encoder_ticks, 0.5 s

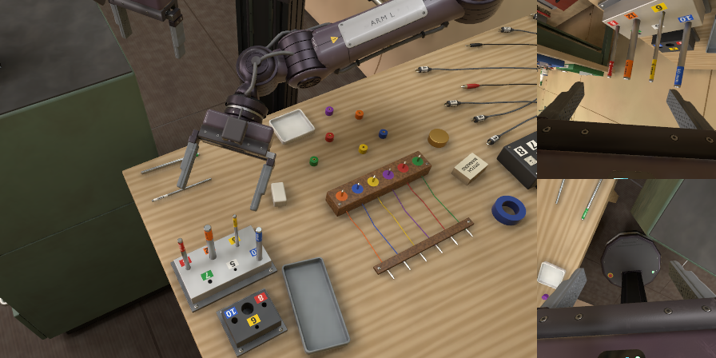R joints 146 0 -132 117 -31 35 -156, 376 7 214, 0 0 -100, 0 -100 0, 110. L joints 55 70 -87 120 10 -58 -89, 577 266 156, 89 13 -44, -19 98 -9, 110. Torso joints 781. Camera 916 528 784, -52 -26 -81, -46 89 1
3713,2047,551,3374,1699,2450,277,110,2676,2844,1063,3417,2161,1393,1034,110,781

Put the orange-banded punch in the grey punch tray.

3713,2047,551,3374,1699,2450,277,110,2689,2823,1041,3413,2185,1364,962,110,781
